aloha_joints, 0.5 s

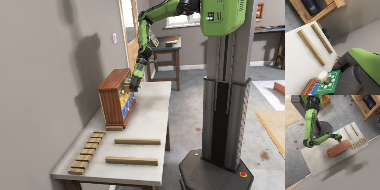R joints -48 78 124 -30 38, 350 -371 228, 22 -34 -91, 83 55 0, 46, tips 15 15 124, 20 76 125, 4 76 125, -12 76 122. Torso joints 888. Base. Camera 1088 387 663, -65 -63 -42, -65 75 -11
[-0.835, 1.363, 2.158, -0.528, 0.657, 0.48, 0.015, 0.015, 0.124, 0.020, 0.076, 0.125, 0.004, 0.076, 0.125, -0.012, 0.076, 0.122, 0.888, 0.000, 0.000, 0.000]

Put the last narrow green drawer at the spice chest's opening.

[-0.825, 1.345, 2.151, -0.529, 0.629, 0.32, 0.015, 0.051, 0.114, 0.020, 0.055, 0.120, 0.005, 0.064, 0.122, -0.013, 0.071, 0.121, 0.888, 0.000, 0.000, 0.000]
